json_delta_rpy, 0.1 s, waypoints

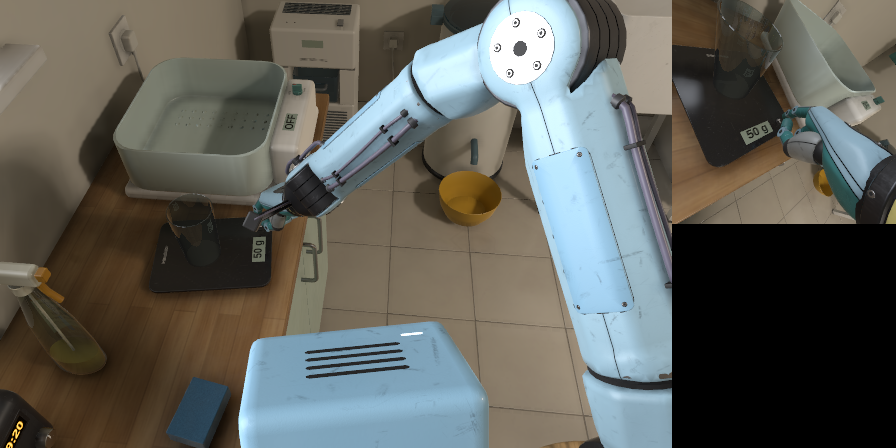R 681 399 850, 0 0 -100, 74 67 -1, 0, tips 32 78 95, 29 110 121, 5 41 64, -10 38 59, -22 38 55. Camera 62 223 1598, 66 8 -75, 10 -99 -1

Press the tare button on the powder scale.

{"arm": {"position": {"x": 0.8, "y": 0.6, "z": -21.2}, "rotation": {"roll": 0.4, "pitch": 0.0, "yaw": 0.0}, "thumb": {"thumb_x": 0.9, "thumb_y": -0.4, "thumb_z": 0.4}, "index": {"index_x": 0.0, "index_y": -0.1, "index_z": 0.0}, "middle": {"middle_x": 0.0, "middle_y": 0.1, "middle_z": 0.0}, "ring": {"ring_x": -0.1, "ring_y": 0.1, "ring_z": 0.5}, "little": {"little_x": 0.3, "little_y": -0.9, "little_z": -0.2}}}
